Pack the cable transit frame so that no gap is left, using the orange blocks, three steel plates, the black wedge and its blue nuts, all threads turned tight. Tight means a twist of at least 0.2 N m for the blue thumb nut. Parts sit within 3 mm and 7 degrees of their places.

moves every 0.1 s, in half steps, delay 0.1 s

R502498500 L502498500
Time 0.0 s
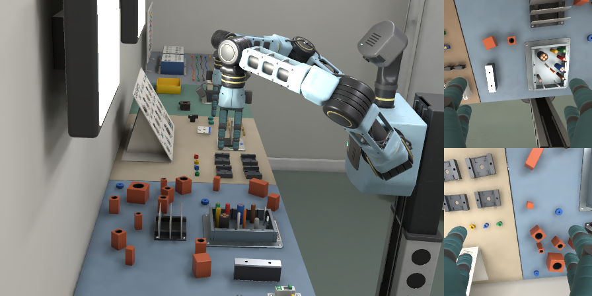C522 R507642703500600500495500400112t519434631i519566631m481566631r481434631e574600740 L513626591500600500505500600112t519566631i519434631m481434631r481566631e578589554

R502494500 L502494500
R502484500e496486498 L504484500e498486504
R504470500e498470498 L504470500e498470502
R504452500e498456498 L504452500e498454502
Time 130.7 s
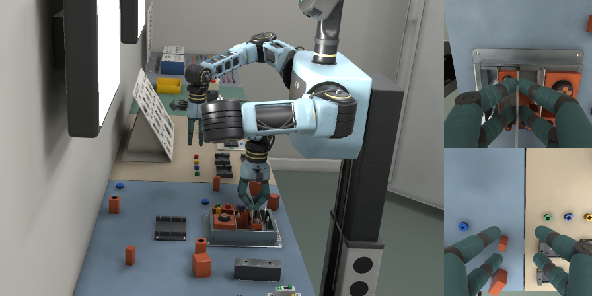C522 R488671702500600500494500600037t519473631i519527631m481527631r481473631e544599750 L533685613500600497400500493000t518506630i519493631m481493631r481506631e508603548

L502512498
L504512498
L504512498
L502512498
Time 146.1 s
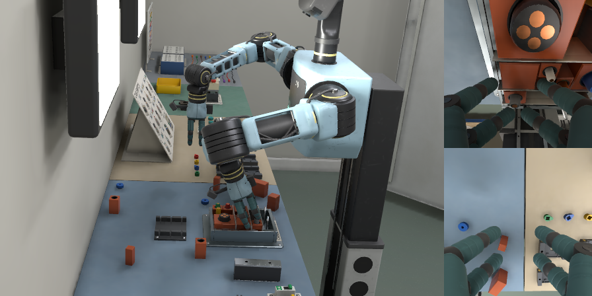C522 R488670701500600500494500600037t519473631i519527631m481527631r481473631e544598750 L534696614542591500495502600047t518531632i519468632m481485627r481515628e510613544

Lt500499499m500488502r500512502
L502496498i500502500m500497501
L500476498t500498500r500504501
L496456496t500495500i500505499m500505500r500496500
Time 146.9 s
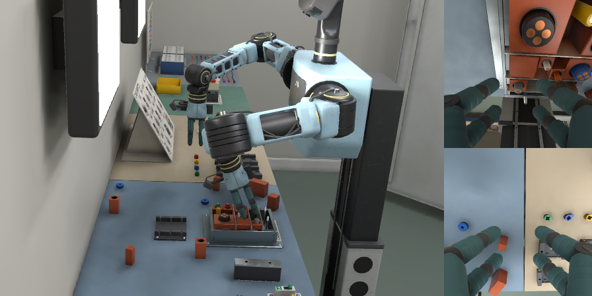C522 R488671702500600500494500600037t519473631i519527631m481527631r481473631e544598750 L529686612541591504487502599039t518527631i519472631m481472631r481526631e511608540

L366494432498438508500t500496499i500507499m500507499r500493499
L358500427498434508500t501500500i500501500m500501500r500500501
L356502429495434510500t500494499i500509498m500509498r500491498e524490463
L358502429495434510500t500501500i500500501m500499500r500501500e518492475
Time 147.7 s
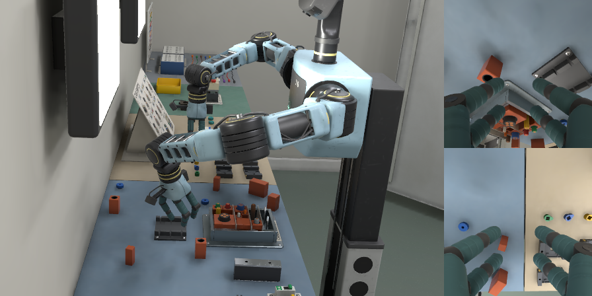C522 R488671701500600500494500600037t519473631i519527631m481527631r481473631e544598750 L482685589522595524423501564032t519524631i519476631m481476631r481523631e519604525

L360504431492434507500
L370510436492438507500
L403522454494452506500
L442534472496472504500
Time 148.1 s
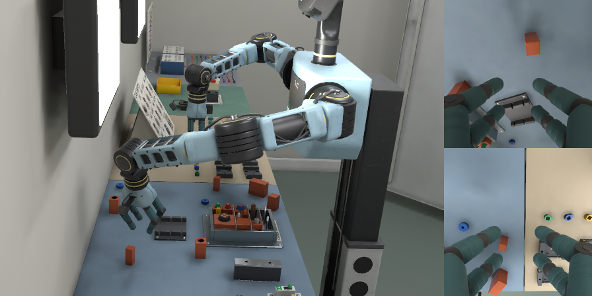C522 R488670701500600500494500600037t519473631i519527631m481527631r481473631e545599750 L458686578510596526405501532032t519524631i519476631m481476631r481524631e517606529

L475530488
hold
hold
L502500500498500502500
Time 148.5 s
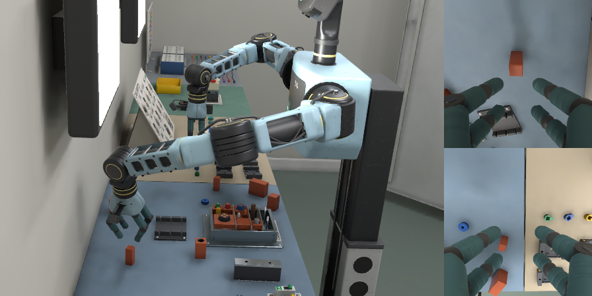C522 R488670701500600500494500600037t519473631i519527631m481527631r481473631e545599750 L452691576507596525403501524032t519524631i519476631m481476631r481524631e515609533

hold
hold
hold
L506516498
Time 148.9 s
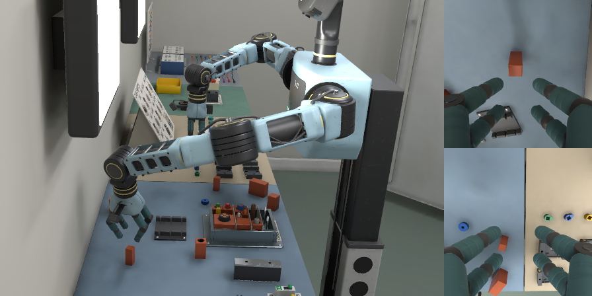C522 R488670701500600500494500600037t519473631i519527631m481527631r481473631e545599750 L452691576506597525403500524032t519524631i519476631m481476631r481524631e515609533

L508530499
L508542499502500500500
L506544498
L504542498
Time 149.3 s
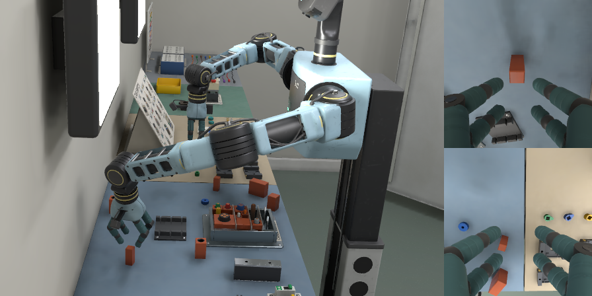C522 R488670701500600500494500600037t519473631i519527631m481527631r481473631e545599750 L453697576506597525403500524032t519524631i519476631m481476631r481524631e514612534

L504536498t500494500i500506500m500506500r500494500
Lt500488500i500512500m500512500r500488500
L504510498t500488500i500512500m500512500
Lt500497499i500504499m500504499r500497499
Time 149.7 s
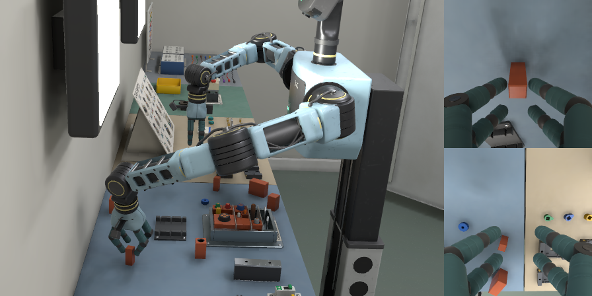C522 R488671701500600500494500600037t519473631i519527631m481527631r481473631e545599750 L453701576506597525403500524018t519517631i519482631m481482631r481518631e514615536

Lt500494497i500511495m500510496r500491496
Lt500488494i500520491m500517492r500484492
L502496500t500484493i500524489m500521490r500479490
L502476500i500522489m500515492r500485492
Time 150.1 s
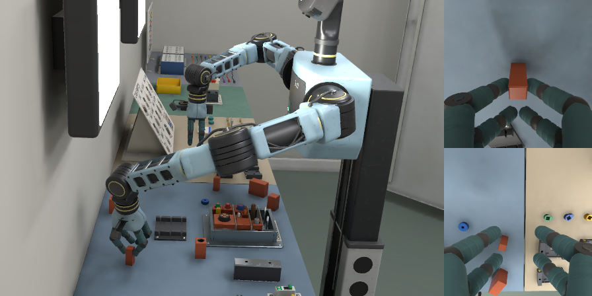C522 R488670701500600500494500600037t519473631i519527631m481527631r481473631e545599750 L453702575506597525403500524014t519515630i519485631m481494627r481507627e514615535

L502450500t500484494i500523489m500513493r500487494
L508424502
L515406509500502500500e508444474
L537406520500514500500
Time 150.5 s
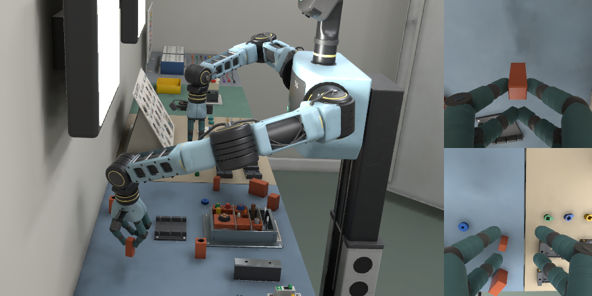C522 R488671701500600500494500600037t519473631i519527631m481527631r481473631e545599750 L454693576506597525403500524013t519514630i519485631m481495627r481506627e515612533

L560416538500528500500
L589444558500544500500
L610468573500554498500
L623486582500562498500
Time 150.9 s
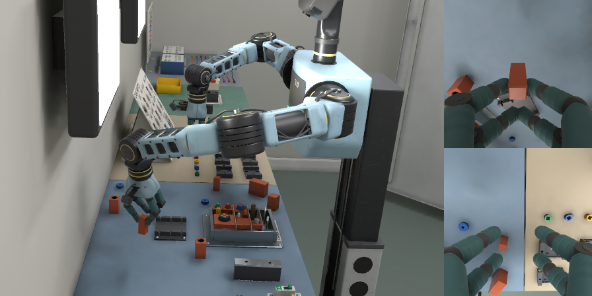C522 R488671701500600500494500600037t519473631i519527631m481527631r481473631e544598750 L464681583509597523408499540013t519514631i519485631m481495627r481506627e517602528

L629494584500564498500
L631498586500564498500
L631500586500564498500e480496527
L631500586502564498500e475492541
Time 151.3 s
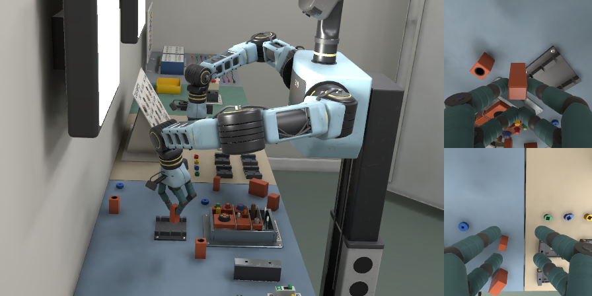C522 R488670701500600500494500600037t519473631i519527631m481527631r481473631e544598750 L485679597517597518428500569013t519514631i519485631m481495627r481506627e518600527

L631500586502564498500e471498546
L633500586502562498500e466502562
L633500586500562498500e463504574
L631500586500562498500
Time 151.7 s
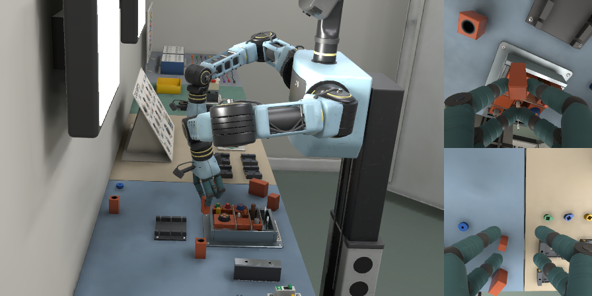C522 R488671701500600500494500600037t519473631i519527631m481527631r481473631e544598750 L506679611523597511457500591013t519514631i519485631m481495627r481506627e513600535

L625500582500560498500
L602506564502548498500
L571512545502534498500
L541510523
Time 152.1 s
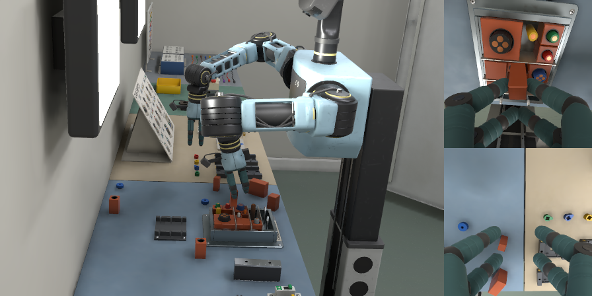C522 R488671702500600500494500600037t519473631i519527631m481527631r481473631e544598750 L525680624525597502488501599013t519514631i519485631m481495627r481506627e507601550

L518506507
hold
hold
hold
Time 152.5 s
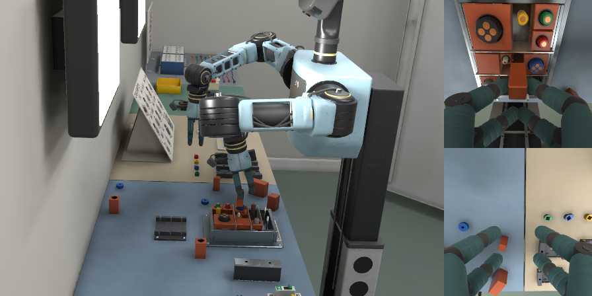C522 R488670701500600500494500600037t519473631i519527631m481527631r481473631e544598750 L529681626526597502493500600013t519514631i519485631m481495627r481506627e506602554

hold
L502500498
L500504498
L498508498500502498500
L498510498
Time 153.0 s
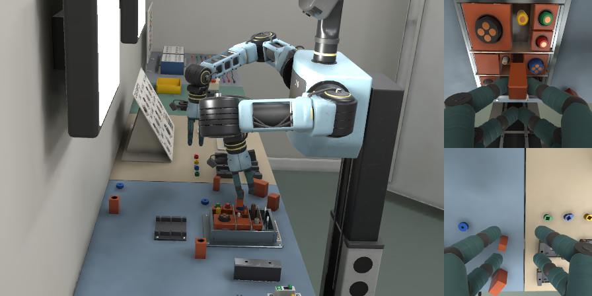C522 R488671702500600500494500600037t519473631i519527631m481527631r481473631e544598750 L528682626526597502493500600013t519514631i519485631m481495627r481506627e506602554

L500510498
L500510498
L502512498
L502512498
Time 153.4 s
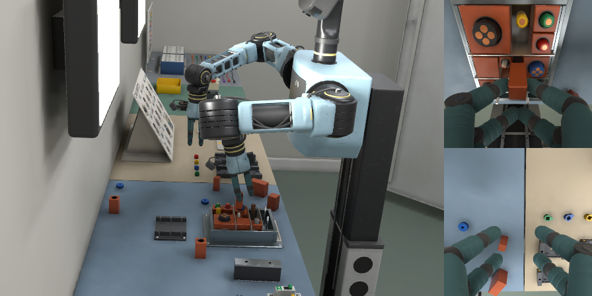C522 R488671702500600500494500600037t519473631i519527631m481527631r481473631e544598750 L528684626527596501494500600013t519514631i519485631m481495627r481506627e506603554

L502512498
L502512498
L502512498
L502514498
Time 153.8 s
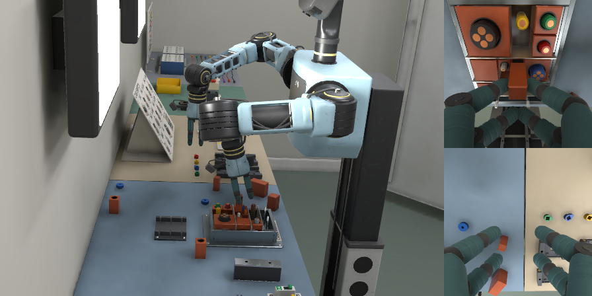C522 R488671702500600500494500600037t519473631i519527631m481527631r481473631e544598750 L528686626527596501494500600013t519514631i519485631m481495627r481506627e506605555

L502514498
L502512498
L502512498
L502512498
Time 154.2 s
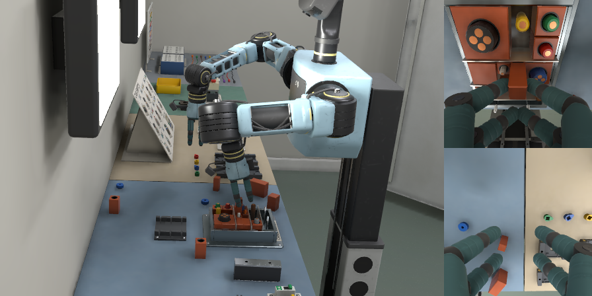C522 R488671702500600500494500600037t519473631i519527631m481527631r481473631e544598750 L528688626527596501494500600013t519514631i519485631m481495627r481506627e506606555

L502512498
L502512498
L502512498
L502514498
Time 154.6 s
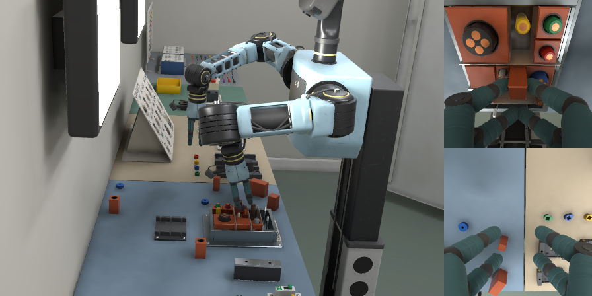C522 R488671702500600500494500600037t519473631i519527631m481527631r481473631e544598750 L528690626527596501494500600013t519514631i519485631m481495627r481506627e506607555

L502514498
L502514498
L502510498
hold
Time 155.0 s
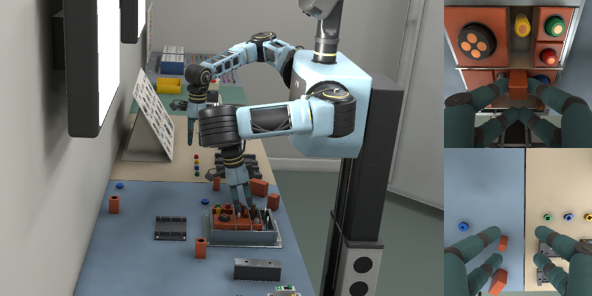C522 R488670702500600500494500600037t519473631i519527631m481527631r481473631e544598750 L528692626527596501494500600013t519514631i519485630m481495627r481506627e506608556

hold
L502498496
hold
hold
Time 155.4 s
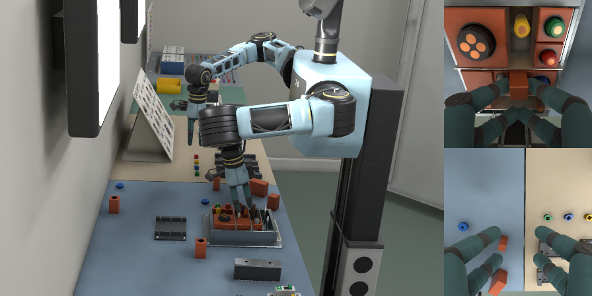C522 R488671702500600500494500600037t519473631i519527631m481527631r481473631e544598750 L528693627527596501494500600013t519515631i519486630m481495627r481506627e506609556

hold
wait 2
Lt500490496i500514495m500508496r500492496
Lt500498499i500502499m500501499r500499499
L504500496t500502500i500498500m500498500r500502500
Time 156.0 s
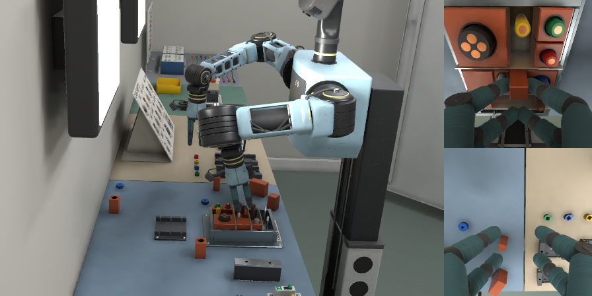C522 R488671702500600500494500600037t519473631i519527631m481527631r481473631e544598750 L528692626527596501494500600013t519515631i519486630m481495627r481506627e506609556

Lt500504500i500496500m500496500r500504500
Li500496500
hold
Lt500502500i500495501
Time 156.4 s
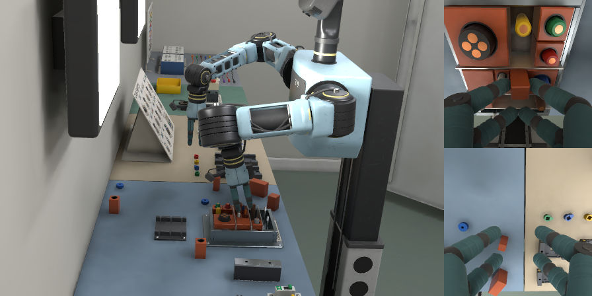C522 R488671702500600500494500600037t519473631i519527631m481527631r481473631e544598750 L528692626527596501494500600017t519518631i519485629m481492628r481509627e506608556

Li500494501
Lt500505501i500490502m500493502r500506502
Li500488503m500491503r500509503
Lt500506501i500487503m500490503r500509503
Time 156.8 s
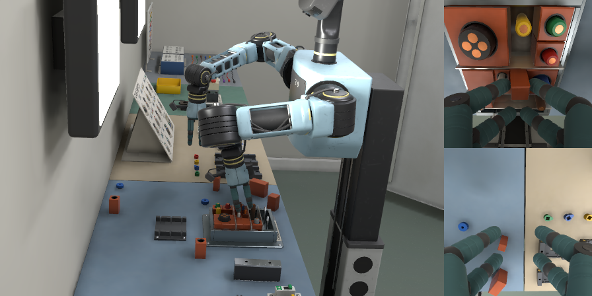C522 R488671702500600500494500600037t519473631i519527631m481527631r481473631e544598750 L528692626527596501494500600018t519518630i519484629m481490628r481511628e506608556

Lt500507501i500485503m500493502r500507502
L502494496t500507501i500484503m500495501
L500478494t500508501i500483503r500503501
L495464488500492498500t500516501i500474502m500490501r500509501
